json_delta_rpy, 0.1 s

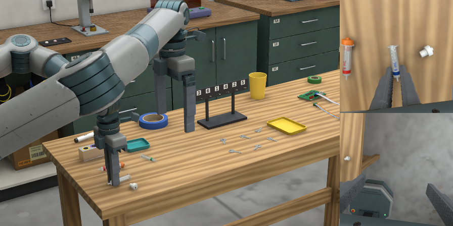R 699 -233 314, 0 0 -100, 0 -100 0, 128. L 644 70 15, 0 0 -100, 7 -100 0, 14. Camera 61 -1370 857, 45 81 -38, 87 -49 -4

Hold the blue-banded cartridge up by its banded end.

{"right": {"position": {"x": -0.2, "y": 4.2, "z": -5.0}, "rotation": {"roll": 0.1, "pitch": 0.1, "yaw": -1.0}}, "left": {"position": {"x": 0.0, "y": 0.2, "z": 4.0}, "grip": 0.00}}
